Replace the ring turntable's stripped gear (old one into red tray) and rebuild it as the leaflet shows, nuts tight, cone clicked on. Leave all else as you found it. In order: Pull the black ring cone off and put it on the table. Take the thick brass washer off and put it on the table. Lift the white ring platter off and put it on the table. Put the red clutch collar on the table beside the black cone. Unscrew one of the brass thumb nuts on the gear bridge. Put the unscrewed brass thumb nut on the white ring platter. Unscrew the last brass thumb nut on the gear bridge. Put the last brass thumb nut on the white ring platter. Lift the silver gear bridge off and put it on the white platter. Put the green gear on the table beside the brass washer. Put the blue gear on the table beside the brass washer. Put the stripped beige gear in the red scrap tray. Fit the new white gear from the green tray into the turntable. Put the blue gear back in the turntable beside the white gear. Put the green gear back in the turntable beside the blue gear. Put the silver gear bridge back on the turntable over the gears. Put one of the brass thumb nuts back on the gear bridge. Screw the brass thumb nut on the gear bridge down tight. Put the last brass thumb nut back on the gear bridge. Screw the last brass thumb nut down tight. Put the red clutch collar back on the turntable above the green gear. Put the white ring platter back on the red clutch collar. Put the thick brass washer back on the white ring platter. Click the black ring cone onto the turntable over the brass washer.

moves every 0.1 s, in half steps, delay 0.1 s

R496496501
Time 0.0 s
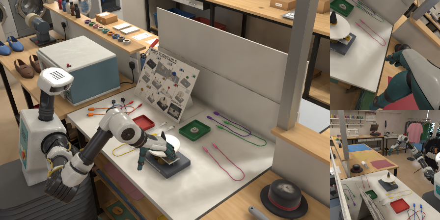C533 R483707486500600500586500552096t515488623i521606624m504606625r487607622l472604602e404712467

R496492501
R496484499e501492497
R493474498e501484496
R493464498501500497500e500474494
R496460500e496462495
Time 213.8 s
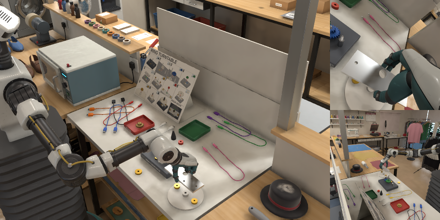C533 R509742512500600500578500562053t515510625i524578625m506578625r490542557l478542551e413700474

R460448583
R457464593
R455480597
R455490599
R455498599
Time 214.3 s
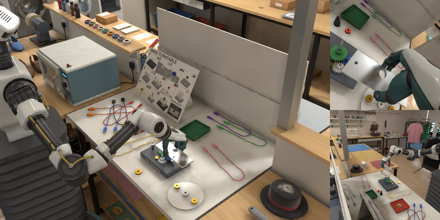C533 R500732532500600500578500562053t515510625i524578625m506578625r490542556l478542551e414706478

R457500599500502500500
R460506591
R462518582
R472538558
R486554527
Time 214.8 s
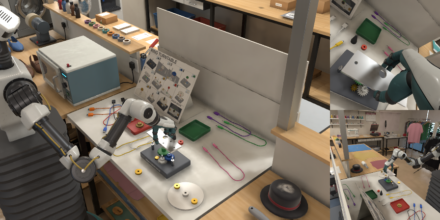C533 R488735557500600500579500561053t515510625i524578625m506578625r490542556l478542551e411731508

R494562504
R498554498
R498538500
hold
hold
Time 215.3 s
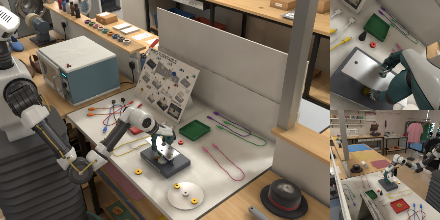C533 R488749559500600500579500562053t515510625i524578625m506578625r490542556l478542551e406735509

hold
Rt500523496r500501500
R498496500
R498500500500498500500
R498504502
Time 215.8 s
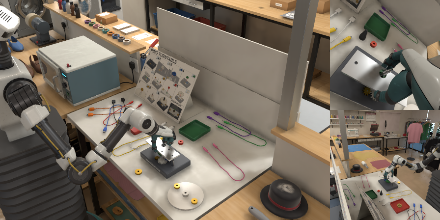C533 R488749559500600500579500562053t515510624i524578625m506578625r490543556l478542551e406735509

R498506502500498500500
R496506502
R496506500
R498506500
R498506502
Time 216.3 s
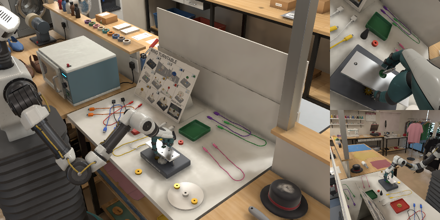C533 R488752559500600500578500563053t514510624i524578625m506578625r490543556l478542551e405736509

R498506502
R498506502
R498504502
R498502502
hold
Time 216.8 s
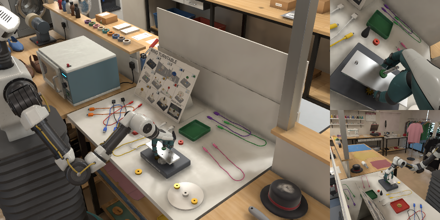C533 R488754559500600500578500563053t514510624i524578625m506578625r490543556l478542551e404737509

hold
Rt501512499i500494499m500495499
R498496500t501500500i500499500m500499500
Rt500498500i500502500m500502500
Rt500496500i500504500m500504500
R498496502t499493500i500511500m500511500r500499502l500499501
